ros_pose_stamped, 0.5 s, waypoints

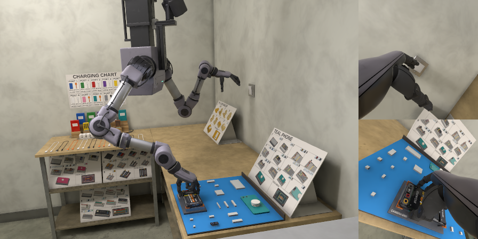R 281 -387 40, 0 0 -100, 97 24 0, 44, tips 13 9 124, 25 92 126, 5 44 64, -12 42 57, -27 39 52. L 479 345 444, 35 24 -91, -94 1 -35, 96, tips 15 12 123, 26 -105 124, 5 -106 125, -16 -106 122, -40 -102 103. Base. Camera 474 -1578 665, -18 96 -22, 98 17 -5
right_pose: {position: {x: 0.2814, y: -0.3871, z: 0.0403}, orientation: {x: -0.616, y: -0.788, z: 0.001, w: 0.001}}
right_gripper: {position: 0.0440}
right_thumb: {thumb_x: 0.0135, thumb_y: 0.0090, thumb_z: 0.1244}
right_index: {index_x: 0.0246, index_y: 0.0923, index_z: 0.1260}
right_middle: {middle_x: 0.0050, middle_y: 0.0438, middle_z: 0.0638}
right_ring: {ring_x: -0.0117, ring_y: 0.0421, ring_z: 0.0568}
right_little: {little_x: -0.0275, little_y: 0.0390, little_z: 0.0516}
left_pose: {position: {x: 0.4791, y: 0.3448, z: 0.4437}, orientation: {x: -0.701, y: 0.679, z: -0.042, w: 0.211}}
left_gripper: {position: 0.0960}
left_thumb: {thumb_x: 0.0150, thumb_y: 0.0120, thumb_z: 0.1231}
left_index: {index_x: 0.0259, index_y: -0.1054, index_z: 0.1244}
left_middle: {middle_x: 0.0050, middle_y: -0.1062, middle_z: 0.1253}
left_ring: {ring_x: -0.0161, ring_y: -0.1063, ring_z: 0.1217}
left_little: {little_x: -0.0397, little_y: -0.1020, little_z: 0.1032}
base: {forward: 0.0000, left: 0.0000, turn_left: 0.000}

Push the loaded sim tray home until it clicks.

right_pose: {position: {x: 0.2853, y: -0.3864, z: 0.0403}, orientation: {x: -0.618, y: -0.787, z: 0.000, w: 0.000}}
right_gripper: {position: 0.0332}
right_thumb: {thumb_x: 0.0125, thumb_y: 0.0078, thumb_z: 0.1243}
right_index: {index_x: 0.0245, index_y: 0.0923, index_z: 0.1262}
right_middle: {middle_x: 0.0050, middle_y: 0.0448, middle_z: 0.0628}
right_ring: {ring_x: -0.0116, ring_y: 0.0423, ring_z: 0.0564}
right_little: {little_x: -0.0273, little_y: 0.0392, little_z: 0.0513}
left_pose: {position: {x: 0.4803, y: 0.3452, z: 0.4453}, orientation: {x: -0.702, y: 0.678, z: -0.045, w: 0.213}}
base: {forward: 0.0000, left: 0.0002, turn_left: 0.000}
